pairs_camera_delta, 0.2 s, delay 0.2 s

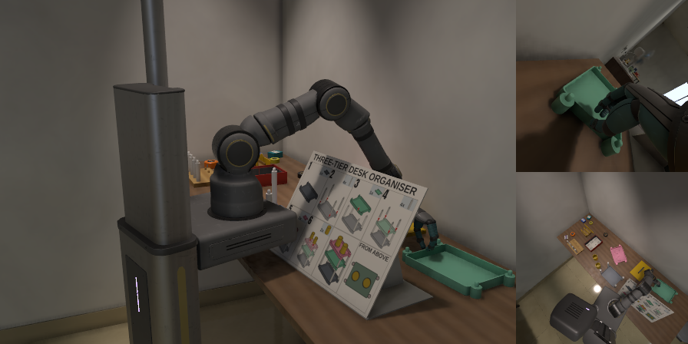R 445 195 1341, 13 99 4, 44 -2 -90, 12, tips 13 27 104, 18 51 105, 4 53 105. Base. Camera 580, -2 -97 -26

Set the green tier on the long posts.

position x=+0 y=+16 z=+4 rotation rx=+0.0 ry=+0.0 rz=+0.0 grip=-5 thumb thumb_x=+0 thumb_y=+3 thumb_z=+0 index index_x=+0 index_y=-3 index_z=+0 middle middle_x=+0 middle_y=-3 middle_z=+0 | base forward=+0 left=+0 turn_left=+0.0
